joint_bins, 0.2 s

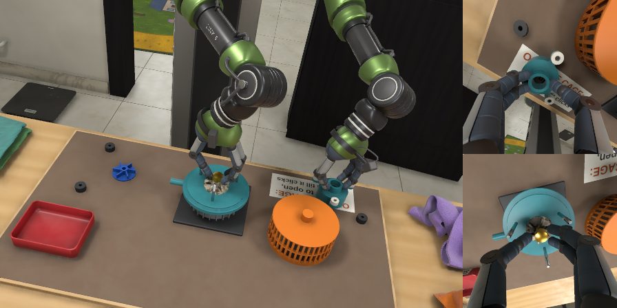R joints -27 23 51 -22 -103 -40, 489 -38 109, 2 7 -100, 38 92 7, 24, tips 0 -21 145, 12 20 146, -12 20 147. L joints 10 7 67 38 -75 85, 477 235 71, -1 5 -100, 26 -96 -5, 27, tips 0 22 145, 12 -22 146, -12 -21 146. Torso joints 823. Base. Camera 1149 -153 740, -74 16 -65, 10 99 12

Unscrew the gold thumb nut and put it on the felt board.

128 128 128 128 128 128 48 128 128 128 128 128 128 128 128 128 128 128 128 128 128 128 23 128 128 128 128 128 128 128 128 128 128 128 128 128
